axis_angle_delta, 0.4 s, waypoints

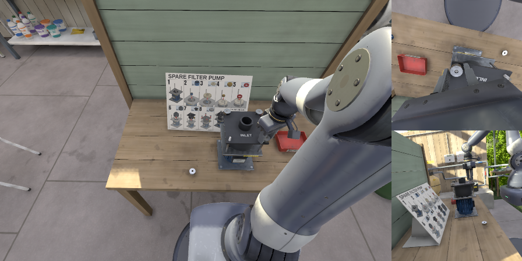R 387 -88 256, 0 1 -100, -48 87 1, 36. Base. Camera 14 156 799, 59 2 -81, 4 -100 0

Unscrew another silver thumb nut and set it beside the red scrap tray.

position: 0.0 0.0 0.0; rotation: 0.00 0.00 -1.00 23.2; gripper: 0.0
base: 0.0 0.0 0.0
